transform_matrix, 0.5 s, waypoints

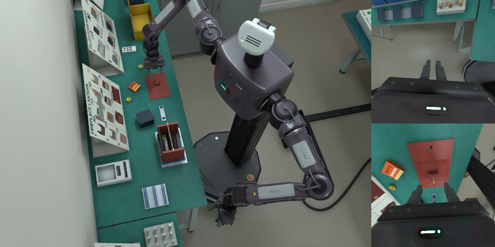R 207 -491 93, 13 32 -94, -92 39 0, 56. L 450 358 156, 37 13 -92, -42 -86 -29, 13. Base. Camera 780 498 1748, -28 -35 -89, -80 60 2
right matrix: -0.366 -0.921 0.131 0.207 -0.865 0.389 0.317 -0.491 -0.343 0.003 -0.939 0.093; gripper: 0.056
left matrix: 0.830 -0.417 0.371 0.450 -0.492 -0.860 0.134 0.358 0.263 -0.294 -0.919 0.156; gripper: 0.013
base: 0.000 0.000 0.000

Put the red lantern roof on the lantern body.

right matrix: -0.374 -0.918 0.133 0.206 -0.862 0.397 0.316 -0.489 -0.343 0.004 -0.939 0.042
left matrix: 0.830 -0.417 0.371 0.450 -0.492 -0.860 0.133 0.358 0.264 -0.293 -0.919 0.156
